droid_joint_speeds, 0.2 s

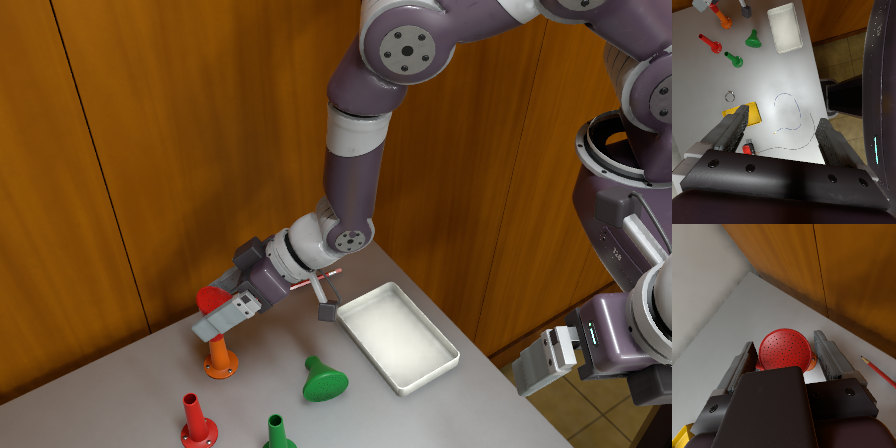R joints 26 47 58 70 -14 -48 23, 520 -372 127, 78 -18 -60, -42 -86 -29, 82. L joints -23 -3 18 133 40 28 62, 284 17 374, 2 -35 -94, -96 25 -11, 94. Torso joints 929. Camera 604 241 872, -28 -66 -70, -92 39 0

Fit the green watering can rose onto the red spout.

[0.01, -0.06, 0.04, 0.05, 0.00, -0.06, -0.02, 0.10, 0.00, -0.01, 0.00, 0.01, 0.00, 0.00, -0.01, 0.00, 0.000]
